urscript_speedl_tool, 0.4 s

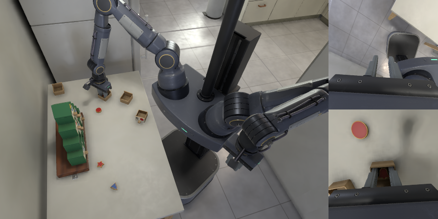R -283 992 831, 0 100 0, -86 0 51, 26. L 287 717 317, 0 100 0, -68 0 73, 25. Base. Camera 1012, 5 80 60, 100 -7 0

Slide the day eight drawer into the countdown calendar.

speedl(in_tool([-0.002, 0.001, -0.041, 0.00, 0.00, 0.00]), a=5) # right
rq_move(196) # right
speedl(in_tool([0.001, 0.000, 0.000, 0.00, 0.00, 0.00]), a=5) # left
rq_move(197) # left
set_base([0.000, 0.000, 0.000])
